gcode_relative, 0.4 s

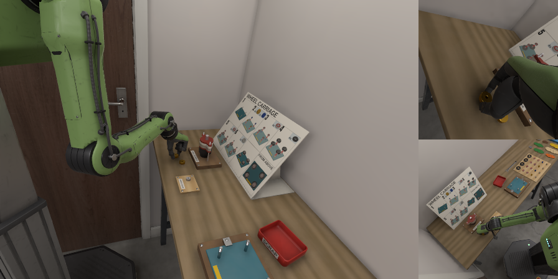R 401 -231 20, 0 0 -100, 98 -20 0, 8, tips 16 31 124, 16 64 125, 6 45 63, -10 43 56. Base. Camera -287 -607 533, 83 28 -47, 38 -92 12

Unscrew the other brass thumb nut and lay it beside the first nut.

G91 G1 X-0.1 Y-0.1 Z-4.1 A0.0 B0.0 C0.0 S12.3
M100 (thumb) -2.2 -21.6 6.7
M100 (index) -1.3 21.5 7.1
